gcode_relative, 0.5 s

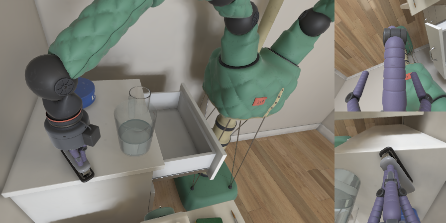R 358 -759 1045, 0 0 -100, 49 -87 0, 2. L 491 -69 1230, 0 0 -100, 0 -100 0, 102. Camera 670 -665 1475, -70 28 -65, 26 96 12

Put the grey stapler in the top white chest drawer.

T1 G91 G1 X-34.2 Y-28.0 Z-2.9 A0.2 B-0.1 C0.0 S60.3
T2 G91 G1 X-0.8 Y0.9 Z0.3
